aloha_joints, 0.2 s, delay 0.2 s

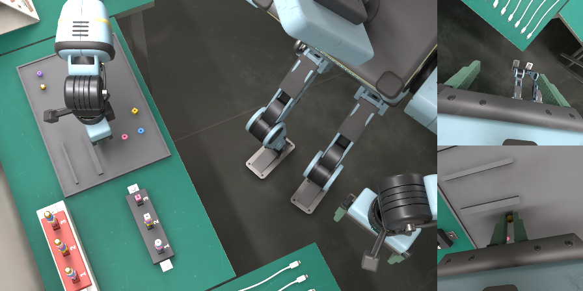R joints 133 50 -115 94 -83 73 -114, 549 -318 827, 0 0 -100, -42 -91 0, 13. L joints 7 133 40 115 128 -81 45, 426 284 1056, 0 0 -100, 0 -100 0, 110. Torso joints 353. Base. Camera 833 216 2099, -32 -22 -92, -64 76 4
[0.117, 2.315, 0.692, 1.999, 2.235, -1.416, 0.786, 1.00, 2.315, 0.874, -2.013, 1.637, -1.454, 1.278, -1.991, 0.12, 0.353, 0.000, 0.000, 0.000]

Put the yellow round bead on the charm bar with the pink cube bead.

[0.115, 2.315, 0.691, 2.000, 2.233, -1.414, 0.786, 1.00, 2.370, 0.748, -1.947, 1.584, -1.381, 1.373, -1.927, 0.10, 0.354, 0.000, 0.000, 0.000]
